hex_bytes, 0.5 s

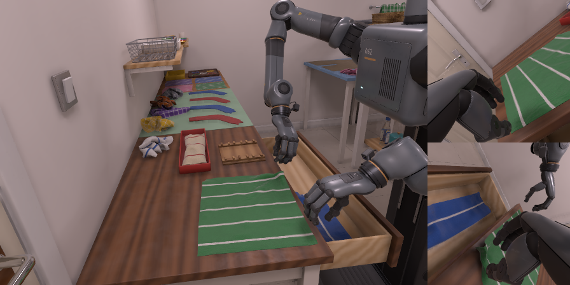R 194 447 848, -34 94 -3, 33 9 -94, 34, tips 17 21 123, 26 71 125, 6 72 124, -15 71 121. L 223 452 544, -34 94 -2, 94 34 8, 33, tips 17 -22 123, 26 -72 124, 6 -72 125, -15 -72 121. Base. Camera 1325, -3 41 91, 100 8 0

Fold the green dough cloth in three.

7697D78267EB846986A5680080080080080080080080080080080080080675E81C7B1809819A71800800800800800800800800800800800800800800800
